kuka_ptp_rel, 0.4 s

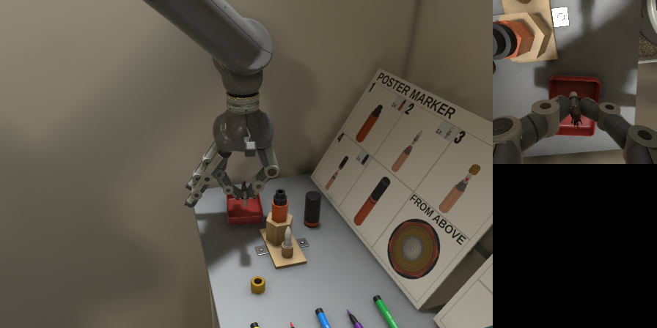R joints 4 48 24 86 -39 60 -153, 666 134 82, -1 0 -100, -97 26 0, 6, tips 0 -16 175, 30 107 171, 0 13 178, -30 108 170. Torso joints 721. Camera 453 -491 519, 29 82 -50, 94 -34 -2

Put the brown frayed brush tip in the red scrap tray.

PTP_REL {A1 -0.24, A2 0.68, A3 -0.16, A4 -0.02, A5 -0.11, A6 -0.72, A7 0.56}
GRIP(0.0)
